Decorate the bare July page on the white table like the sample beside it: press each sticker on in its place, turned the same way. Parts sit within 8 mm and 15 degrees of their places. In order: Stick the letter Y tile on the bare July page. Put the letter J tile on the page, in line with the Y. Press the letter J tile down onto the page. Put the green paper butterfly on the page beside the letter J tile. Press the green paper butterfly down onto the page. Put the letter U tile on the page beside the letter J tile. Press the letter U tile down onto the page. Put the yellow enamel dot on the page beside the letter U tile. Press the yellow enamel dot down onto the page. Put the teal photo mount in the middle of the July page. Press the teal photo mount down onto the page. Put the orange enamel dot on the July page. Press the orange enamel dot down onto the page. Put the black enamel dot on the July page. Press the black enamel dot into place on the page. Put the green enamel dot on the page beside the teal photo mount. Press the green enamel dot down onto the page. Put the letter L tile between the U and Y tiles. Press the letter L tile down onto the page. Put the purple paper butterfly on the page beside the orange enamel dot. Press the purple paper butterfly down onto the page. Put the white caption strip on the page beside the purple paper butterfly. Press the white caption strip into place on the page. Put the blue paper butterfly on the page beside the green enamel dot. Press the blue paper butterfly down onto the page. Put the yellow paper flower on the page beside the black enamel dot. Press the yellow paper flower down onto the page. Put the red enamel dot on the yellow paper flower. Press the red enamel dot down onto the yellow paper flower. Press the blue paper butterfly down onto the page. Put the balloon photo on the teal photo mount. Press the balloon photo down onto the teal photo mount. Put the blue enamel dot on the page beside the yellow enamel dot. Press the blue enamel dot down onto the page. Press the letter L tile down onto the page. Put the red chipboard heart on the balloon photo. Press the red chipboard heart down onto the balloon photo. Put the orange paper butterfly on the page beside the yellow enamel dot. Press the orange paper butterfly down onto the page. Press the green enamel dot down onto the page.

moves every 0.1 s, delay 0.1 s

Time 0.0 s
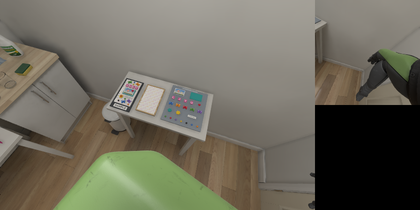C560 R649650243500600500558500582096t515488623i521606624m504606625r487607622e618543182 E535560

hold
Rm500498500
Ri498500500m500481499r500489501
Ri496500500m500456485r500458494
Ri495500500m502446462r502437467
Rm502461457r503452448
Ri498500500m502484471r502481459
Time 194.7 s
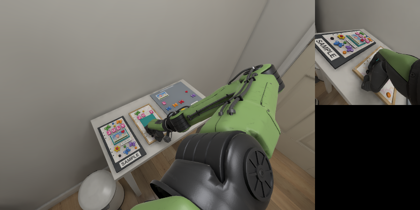C548 R496656335489599491421497562012t517528606i517566607m507544574r490540566e580565329 E449548

R501501498500501499500
hold
hold
Rt501498501
R501500499t501498502
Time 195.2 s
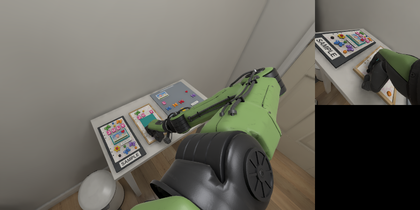C548 R497656334489599492422497562011t517529605i517566607m507544574r490540566e581566329 E449548

hold
Rt500498502
hold
R501501500t501497501
hold
Rt501497502
R501500499500501500500t500497502
hold
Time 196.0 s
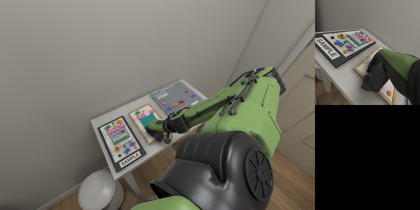C548 R497656334490599492422497562012t518528606i517566607m507544574r490540566e581566329 E449548

hold
R501501500
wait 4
R502501499
hold
R501501500
hold
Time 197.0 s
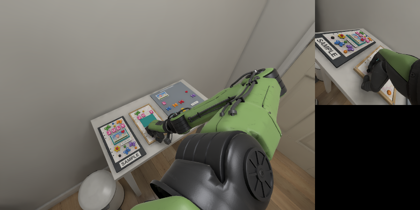C548 R497657334490599492422497563012t518528606i517566607m507544574r490540566e581567328 E449548

hold
R500501501
R499500502500499500500
R499497501500501498500t499499501
R500495499500503496500
R504494495500506494500t500501499
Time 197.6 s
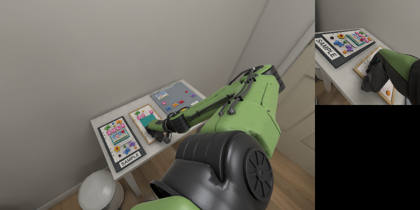C548 R497655334492599492423499564014t517526608i517566607m507544574r490540566e578563331 E449548

R508495491501508494500t500502499
R507497493501506497500
R504500497
R501501500500499500500
R499500500500499500500
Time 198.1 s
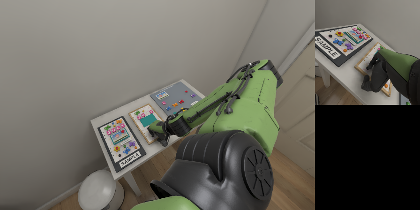C548 R500654332497600493429503570012t517528607i517566607m507544574r490540566e577562332 E449548

R499500500
hold
R500500500500499500500t500503500i500496501
R496500503501492499500t500502499i500498500
R492500507502485499500t500502500i500498500
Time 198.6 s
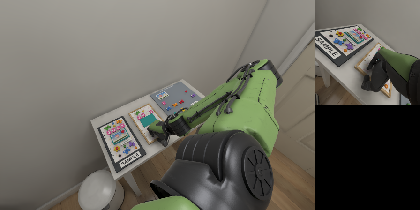C548 R499654332497600493427503568010t517529607i518564608m507544574r490540566e577562332 E449548

R490500508502482499500t500501499i500498499
R490500507501483500500t501503499i501496499m500500498r500500498
R494504504497487504500t500499500i500499500m500500501r500500501
R498507502494492507500t500502499i500497499m499500500r500500499
R501506501495497506500t500500501i500501501m500500501r500500501
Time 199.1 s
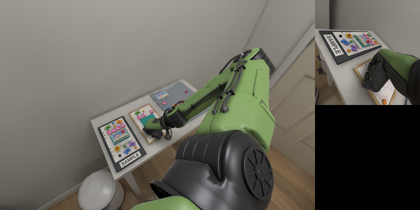C548 R495655335497600492411501545006t518531606i518562607m507543573r490540566e572556337 E449548

R501504500497499504500m500500501
R500502500499500502500
R500500500500500501500
hold
Rt500504500i500496500
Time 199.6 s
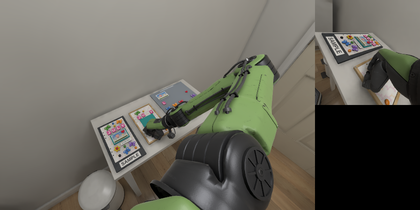C548 R495657335491599488410497543006t517532606i518562608m506543574r490540566e575560335 E449548

Rt500505500i500495500
Ri501495500
Ri501495500
Rt500499499i500498498m500500499
Rt500501498i500496497m500500498r500500498
R500500499501500499500m500500497r500500497
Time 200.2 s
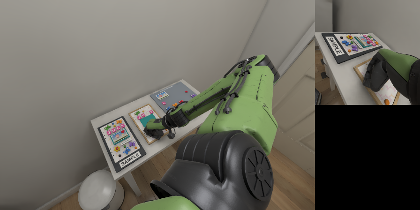C548 R495657335491599488410497543000t517535606i519558609m506543574r490540566e575560335 E449548

R500496499504502495500t501504499m500500497r500500497
R499493499506504493500i501496499m500500497r500500497
R498495500503502496500t501505498m500500497r500500497
R498500500498499500500t500503498i500497499m500500497r500500497
R499502500496498503500m500500497r500501498
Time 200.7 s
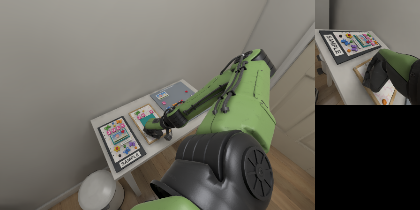C548 R495655335498600494411501546000t518535606i519557608m507543569r490540561e572557337 E449548

R500502500497498503500t500502499i500498499
Rt500501500i500499500m500500501r500500501
R500500500t500499500i500501500m500500502
Rt500498501i500502500
Rt500496501i500505500m500500501
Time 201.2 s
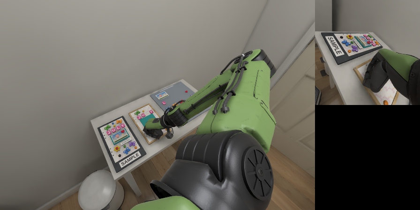C548 R495656335495599489410500544001t518534606i518557608m507543568r490541560e572557337 E449548

Rt500498500m500500502r500500503
Rm500500504r500500504
Rm500500504r500500504
hold
R500497500502501498500m500500502
